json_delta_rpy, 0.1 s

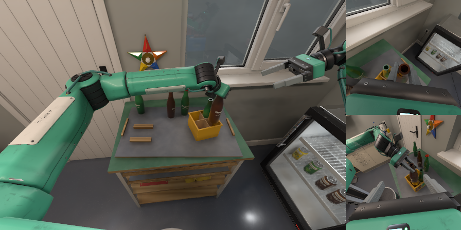R 626 -304 398, 3 87 -49, 99 -9 -11, 110. L 683 -166 286, 55 -52 -65, -69 -73 0, 27. Camera 139 6 635, 73 7 -68, 10 -100 0

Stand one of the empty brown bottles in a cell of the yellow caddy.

{"left": {"position": {"x": 0.0, "y": 0.4, "z": -11.5}, "grip": 0.00}}
